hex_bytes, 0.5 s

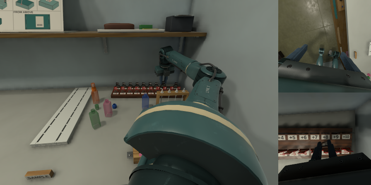R 161 323 729, 6 95 29, 97 -13 21, 19. L -518 160 -53, 0 100 0, 39 0 92, 110. Base. Head -67 29. Camera 407, 0 49 87, 100 0 0

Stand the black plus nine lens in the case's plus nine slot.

912A5B8B3791786A6CDAD800800800800800800000800800800800800
